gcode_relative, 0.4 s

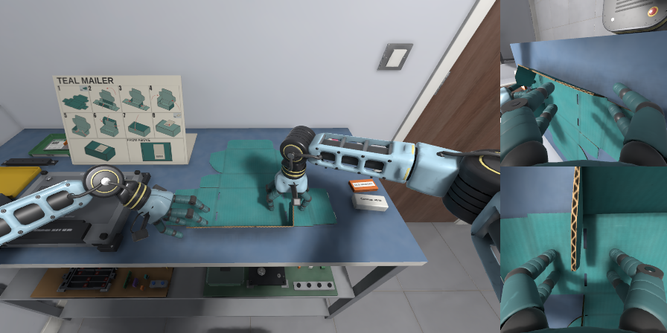R 492 -108 867, 1 0 -100, 0 100 0, 73, tips 18 -45 131, 19 44 131, -19 44 131, -19 -45 131. L 408 154 897, 1 -65 -76, -1 76 -65, 81, tips 19 48 131, 19 -48 131, -19 -48 131, -19 47 131. Base. Head 0 45. Camera 128 2 1379, 71 0 -70, 0 -100 0

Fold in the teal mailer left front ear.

T1 G91 G1 X-0.1 Y0.2 Z0.1 A0.0 B0.0 C0.0 S57.7
T1 M100 (thumb) 1.0 1.0 0.3
T1 M100 (index) 0.0 -3.1 -0.1
T1 M100 (middle) 0.0 -3.2 -0.3
T1 M100 (ring) 0.0 2.2 -0.7
T2 G91 G1 X40.7 Y-35.6 Z22.2 A0.0 B0.0 C0.0 S81.1
T2 M100 (ring) 0.0 1.0 -1.0
